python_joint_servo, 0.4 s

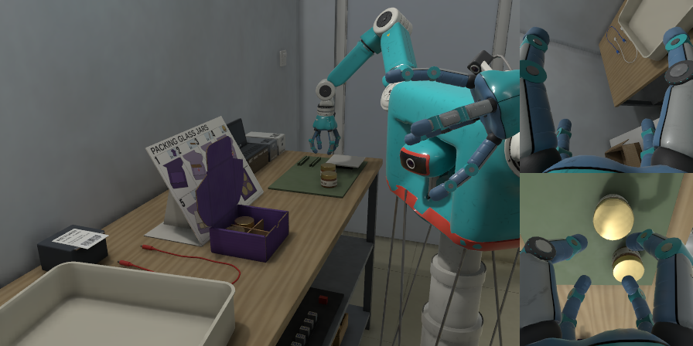R joints 35 136 -84 117 120 -42 -123, 154 -629 123, 1 -1 -100, -20 98 -1, 55, tips 0 -34 123, 34 0 123, 0 34 123, -34 0 123. L joints 9 72 53 129 -90 84 -92, 366 432 448, 89 -27 -37, -39 -86 -32, 126, tips 0 73 123, 73 0 123, 0 -73 123, -73 0 123. Torso joints 468. Base. Camera 629 925 584, -14 -94 -32, -99 16 -3
right.servo_j([0.611, 2.380, -1.467, 2.040, 2.103, -0.738, -2.153])
right.gripper.move(0.055)
right.move_thumb(0.000, -0.034, 0.123)
right.move_index(0.034, 0.000, 0.123)
right.move_middle(0.000, 0.034, 0.123)
right.move_ring(-0.034, 0.000, 0.123)
left.servo_j([0.159, 1.256, 0.931, 2.250, -1.571, 1.467, -1.607])
left.gripper.move(0.126)
left.move_thumb(0.000, 0.073, 0.123)
left.move_index(0.073, 0.000, 0.123)
left.move_middle(0.000, -0.073, 0.123)
left.move_ring(-0.073, 0.000, 0.123)
torso.move(0.468)
base.move(0.000, 0.000, 0.000)

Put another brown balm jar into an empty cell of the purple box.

right.servo_j([0.641, 2.397, -1.540, 1.993, 2.153, -0.742, -2.266])
right.move_thumb(0.000, -0.033, 0.123)
right.move_index(0.035, 0.000, 0.123)
